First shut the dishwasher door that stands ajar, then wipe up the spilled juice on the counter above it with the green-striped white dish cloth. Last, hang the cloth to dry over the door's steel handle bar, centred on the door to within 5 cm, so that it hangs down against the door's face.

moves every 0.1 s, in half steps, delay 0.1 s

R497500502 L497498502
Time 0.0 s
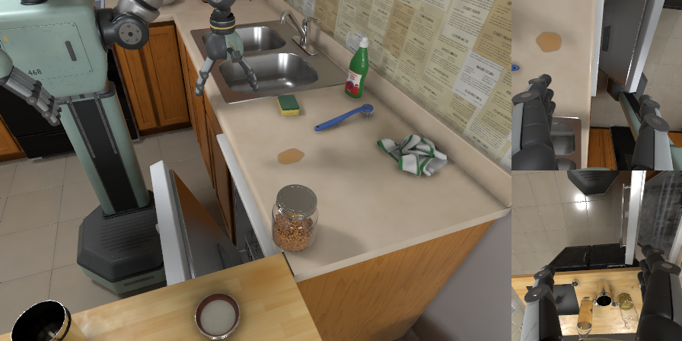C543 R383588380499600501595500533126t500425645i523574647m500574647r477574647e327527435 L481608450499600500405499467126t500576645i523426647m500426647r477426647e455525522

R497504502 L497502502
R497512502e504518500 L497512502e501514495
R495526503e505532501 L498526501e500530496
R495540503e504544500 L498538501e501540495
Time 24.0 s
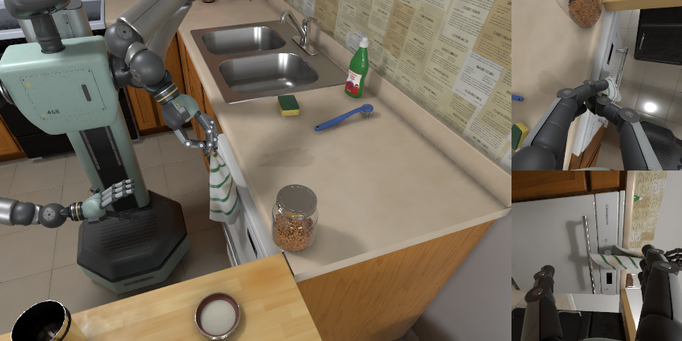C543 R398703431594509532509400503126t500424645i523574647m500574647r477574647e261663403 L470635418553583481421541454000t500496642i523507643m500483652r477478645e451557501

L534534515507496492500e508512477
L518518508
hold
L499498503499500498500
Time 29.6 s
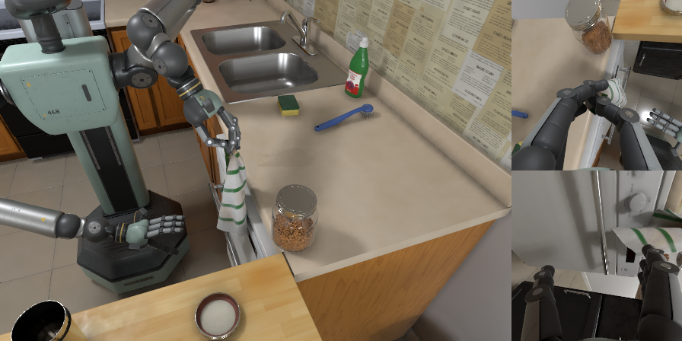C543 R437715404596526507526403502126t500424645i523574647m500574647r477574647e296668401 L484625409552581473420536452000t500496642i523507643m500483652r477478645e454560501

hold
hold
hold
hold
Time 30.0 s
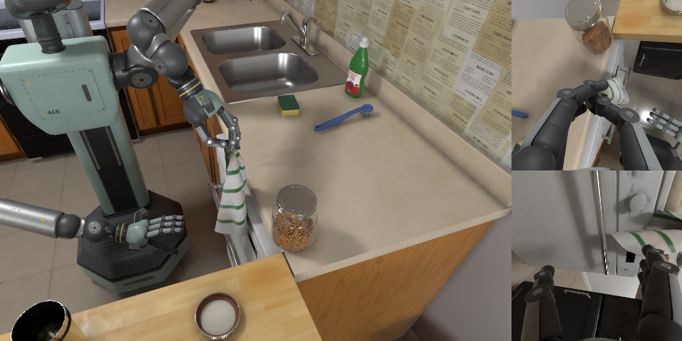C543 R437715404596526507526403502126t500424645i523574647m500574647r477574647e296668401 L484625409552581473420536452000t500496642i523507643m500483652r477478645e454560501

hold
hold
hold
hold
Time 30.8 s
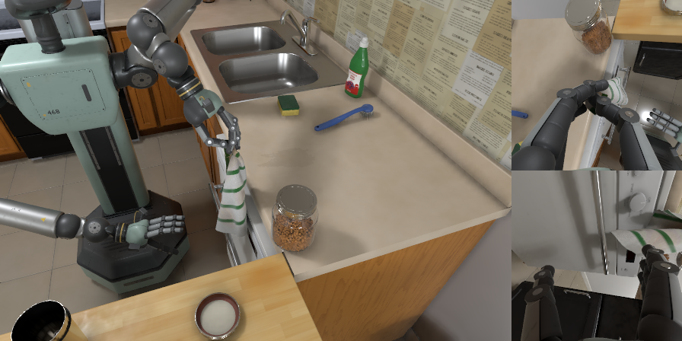C543 R437715404596526507526403502126t500424645i523574647m500574647r477574647e296668401 L484625409552581473420536452000t500496642i523507643m500483652r477478645e454560501

hold
R503498501
R524496502
R549496505
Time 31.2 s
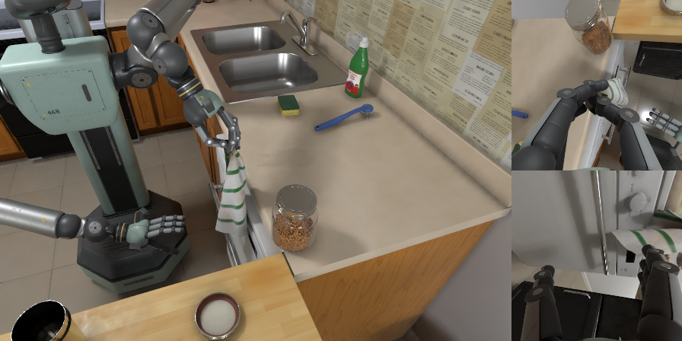C543 R438715404596526507526403502126t500424645i523574647m500574647r477574647e297668401 L484625409552581473420536452000t500496642i523507643m500483652r477478645e454560501

R566496504e570500513
R569498504e573498518
R566496506e569500520
R558496509e561502523
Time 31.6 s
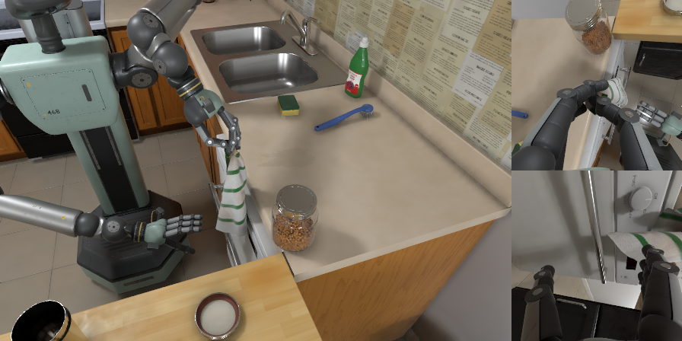C543 R452715405596526507526403502126t500424645i523574647m500574647r477574647e310668404 L485625409552581473420536452000t500496642i523507643m500483652r477478645e454560501

R550498511e555502524
R548496512e553500525
R545498511e552500526 L499498503
R544498512e551500529 L502498503
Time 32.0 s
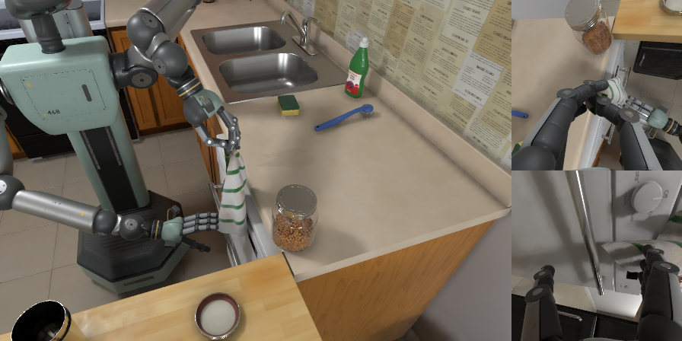C543 R464715407596526507526403502126t500424645i523574647m500574647r477574647e322669409 L484625409552581473420536452000t500496642i523507643m500483652r477478645e453560501

R544498512e552498530
R539500512e547498531 L501500502
R523512508e534504527 L499510503
R504524502 L499524503
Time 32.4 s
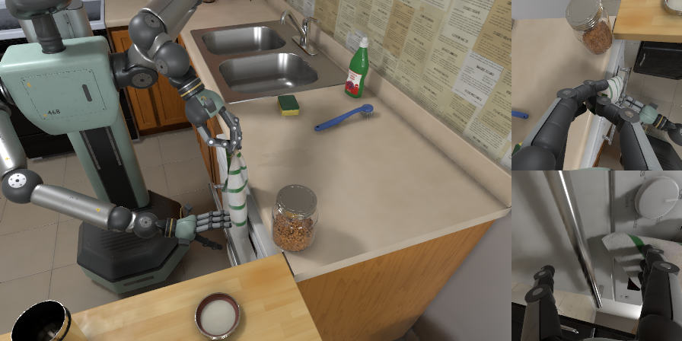C543 R474715409596526507526403502126t500424645i523574647m500574647r477574647e333668415 L485626409552581473420536452000t500496642i523507643m500483652r477478645e454560501

R496534500 L497536502
R498542501 L496542500
R497546502 L497544502
R497544502 L498546504e521520488
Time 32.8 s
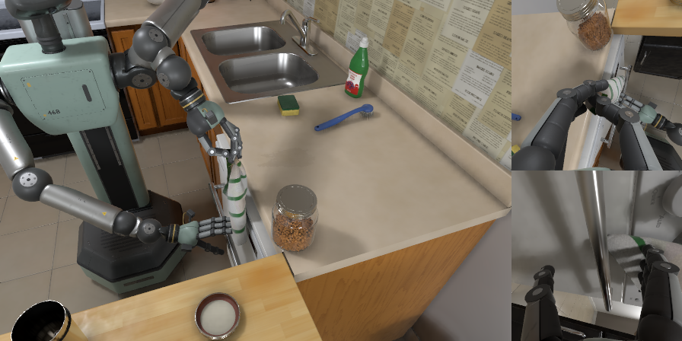C543 R474726409596526507526403502126t500424645i523574647m500574647r477574647e337673422 L485636409553581473420536452000t500496642i523507643m500483652r477478645e457563500

R497538499 L497538502
R494530501 L497530502
R476514498 L497516502
R456498495 L496504500
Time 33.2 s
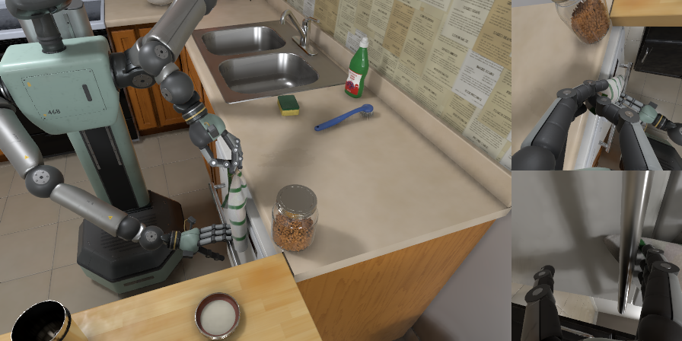C543 R473732409596526507526403502126t500424645i523574647m500574647r477574647e340675426 L486643409553581473420536452000t500496642i523507643m500483652r477478645e459565498

R443488493 L496506500503500498500
R441484497499500498500 L496514500505498497500
R440480500e435494454 L497520499506496494500
R444478502 L498520501506496494500
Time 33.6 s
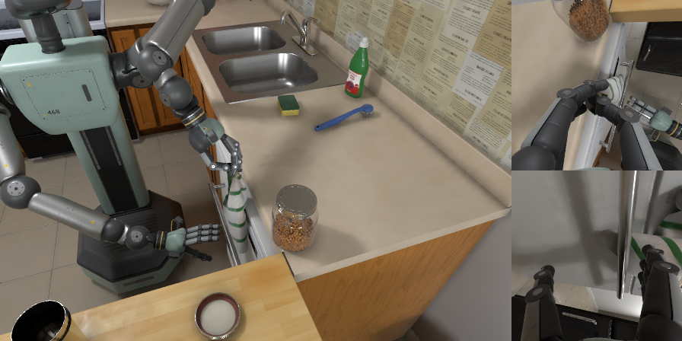C543 R461730408596526506526403502126t500424645i523574647m500574647r477574647e326677417 L485645409554581476421539452000t500496642i523507643m500483652r477478645e459565496

R450478505 L498518501506498494500
R459482505 L498516501504498495500
R476488502 L498508501503498498500
R491494500 L498500501
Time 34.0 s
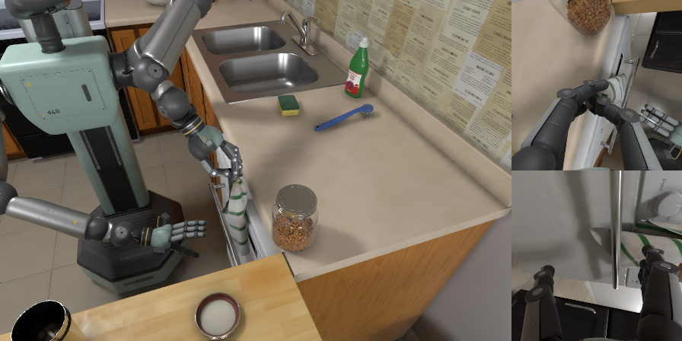C543 R451726408596526506526403502126t500424645i523574647m500574647r477574647e314675409 L485650409557579480424544452000t500496642i523507643m500483652r477478645e457565491

hold
hold
hold
hold
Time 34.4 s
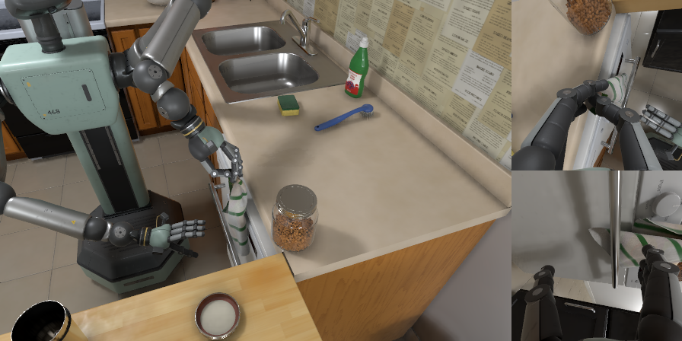C543 R451726408596526506526403502126t500424645i523574647m500574647r477574647e313675409 L486650409557580481424544452000t500496642i523507643m500483652r477478645e456565490

hold
hold
hold
hold
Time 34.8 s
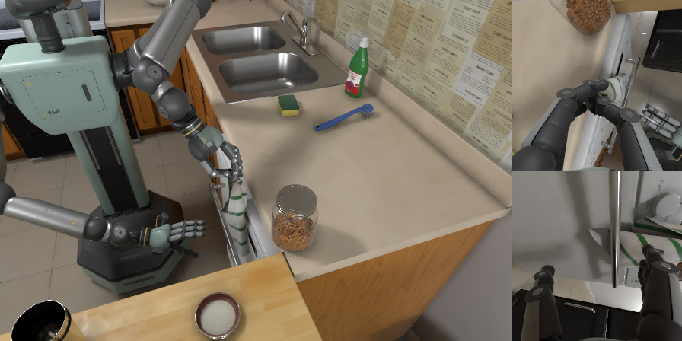C543 R451726408596526506526403502126t500424645i523574647m500574647r477574647e313675409 L485650409557580481424544452000t500496642i523507643m500483652r477478645e456565490

hold
hold
L497498502
hold
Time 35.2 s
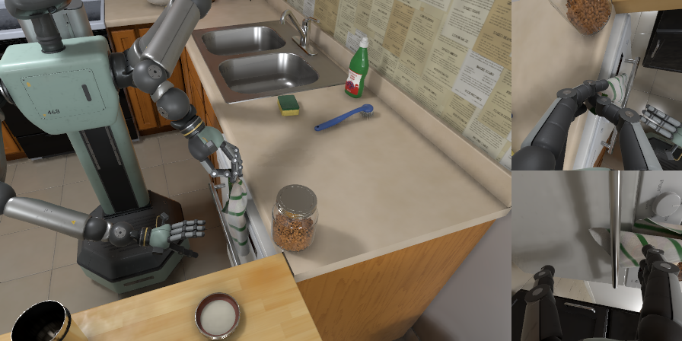C543 R451726408596526506526403502126t500424645i523574647m500574647r477574647e313675409 L485650409557580481424544452000t500496642i523507643m500483652r477478645e456565490

hold
hold
hold
hold
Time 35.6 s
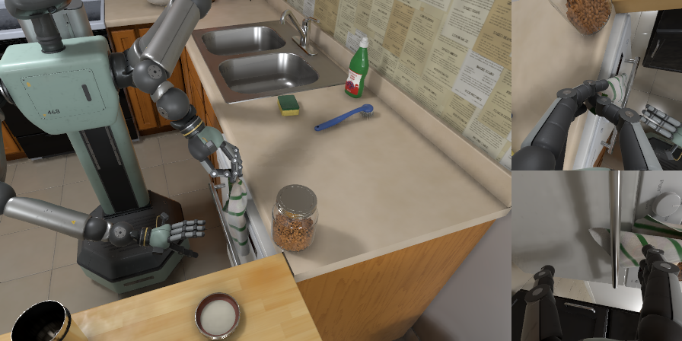C543 R451726408596526506526403502126t500424645i523574647m500574647r477574647e313675409 L485650409557580481424544452000t500496642i523507643m500483652r477478645e456565490

R515498510 L497506502501500497500
R534498520 L497514502
R544498525 L498520501502498499500
R544500525 L497520502502498499500
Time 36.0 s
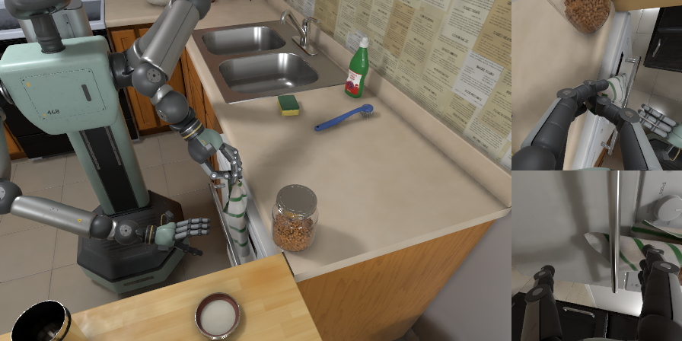C543 R456726411596526507525403502126t500424645i523574647m500574647r477574647e316675411 L485652409558579481424545453000t500496642i523507643m500483652r477478645e456566489

R542500525 L496518500501500497500
R542500525e549498525 L494518501502500496500e503514482
R542500525501500502500 L495518503e505516481
R537502520 L497518502502498499500e504514484
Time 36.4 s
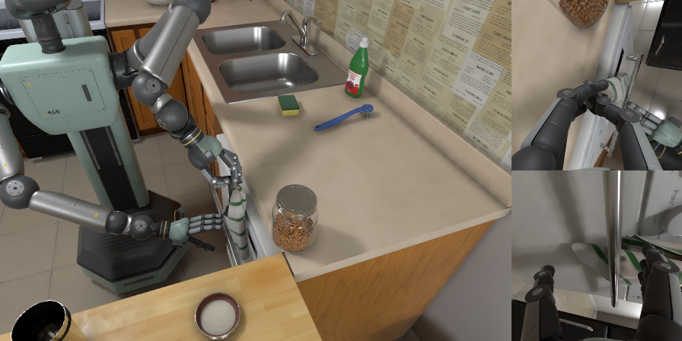C543 R466727416596526507526403502126t500424645i523574647m500574647r477574647e326676416 L485657409560578483425547453000t500496642i523507643m500483652r477478645e456567485

R520512514 L497522502e506516483
R503524505 L497526499e514524485
R497528499 L497526499e523530487
R494524501 L498526501e518526487
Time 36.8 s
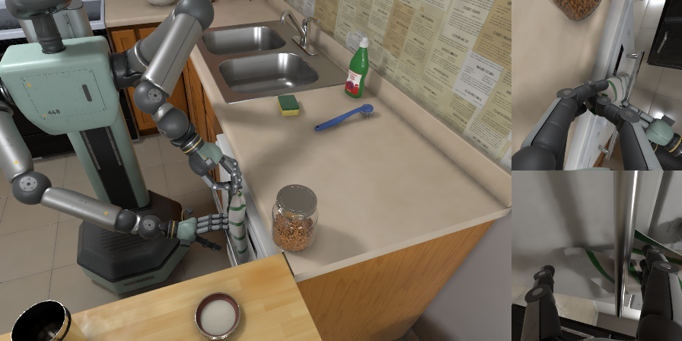C543 R470731418596526507526404502126t500424645i523574647m500574647r477574647e332676421 L485662409560578484426547453000t500496642i523507643m500484652r477478645e458571483

R469512499 L498516504e508514491
R442498492 L495506503
R423488491 L483512507
R417482496501498497500 L477526516
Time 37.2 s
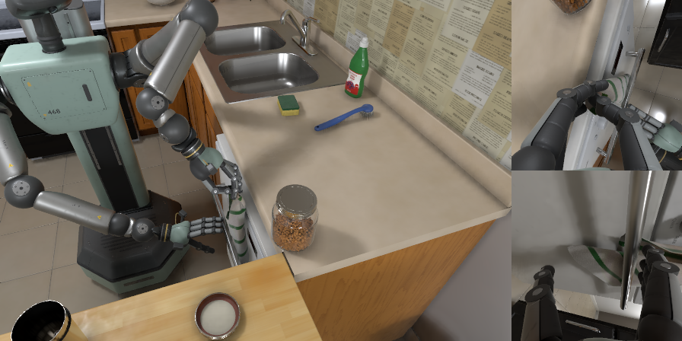C543 R462733417596527507526404502126t500424645i523574647m500574647r477574647e327678419 L485666409560578484426547452000t500496642i523507643m500483652r477478645e460574481

R413474506500494496500 L477534520
R408466516501492495500e408486456 L475538521501500502500
R408462520501490493500e411480461 L473538525503502505500
R404460522501488493500e409478466 L472536527506502506500
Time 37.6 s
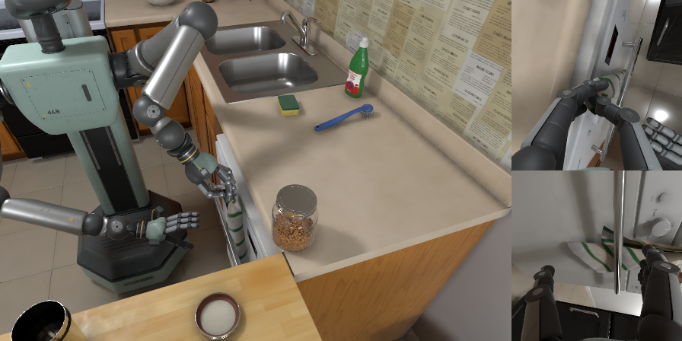C543 R440726419597523511523403502126t500424645i523574647m500574647r477574647e302676407 L479675414559579485425547453000t500496642i523507643m500484652r477478645e461577479

R405460524501488493500e410478475 L472536527507502508500
R408458520502488492500e414476482 L470534524508502509500
R406460521502488492500e413474485 L467528519505504513500
R409462522501488495500 L462516510503506517500
